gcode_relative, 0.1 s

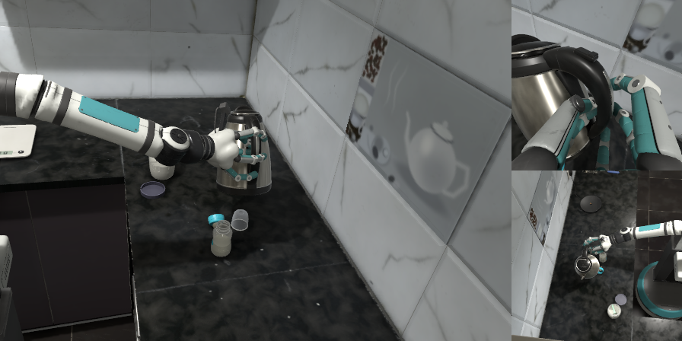R 126 -725 283, 32 -90 -28, -79 -9 -61, 49, tips 0 -4 145, 40 -14 147, 17 24 154, -23 60 146, -8 4 144. Camera -779 -377 854, 78 -31 -55, -29 -95 12

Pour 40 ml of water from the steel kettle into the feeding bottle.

G91 G1 X-5.2 Y8.0 Z7.1 A0.1 B2.6 C-2.3 S34.0
M100 (index) -1.3 -0.1 -0.1
